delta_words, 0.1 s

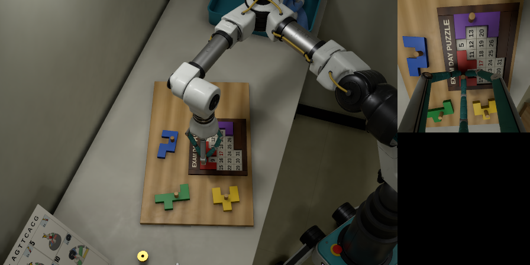R 0 1328 841, 1 100 0, 82 -1 -57, 13, tips 0 -14 199, 10 6 199, -12 6 199. Camera 2166, -1 82 57, 100 1 0

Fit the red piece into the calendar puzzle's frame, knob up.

R up 19 near 1 tipaway 0 open 19t500488500i512507500m490506500
